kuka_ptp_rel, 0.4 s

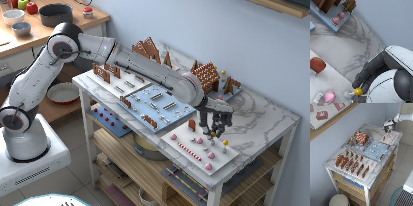R joints 39 30 87 24 36 -81, 657 -401 67, 2 -21 -98, 100 6 0, 11, tips 22 47 177, 34 80 178, 9 80 179, -14 57 91, -30 55 82. Torso joints 466. Base. Camera -168 -1126 1031, 48 64 -61, 81 -59 1

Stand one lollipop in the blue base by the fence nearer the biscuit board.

PTP_REL {A1 -1.05, A2 -4.20, A3 2.75, A4 -2.31, A5 0.83, A6 2.77}
GRIP(0.0)
SET_ring({ring_x 0.2, ring_y 0.8, ring_z -5.3})
SET_little({little_x -0.2, little_y 1.9, little_z -4.2})
